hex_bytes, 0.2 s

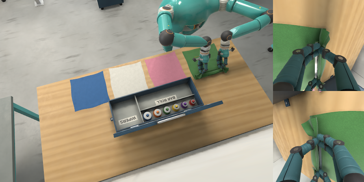R 470 1143 639, 13 88 -46, -26 47 84, 0, tips 0 -8 146, 12 3 147, -12 5 147. L 618 1142 681, 14 87 -47, 25 -49 -84, 0, tips 0 7 146, 12 -4 147, -12 -4 148. Base. Camera 1180, -2 92 39, 100 2 0

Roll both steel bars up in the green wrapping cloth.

7FC85C7F2816801806FFF8008008008008008008008008008017B07F37DB7FC7FEFFF800800800800800800800800800800800800
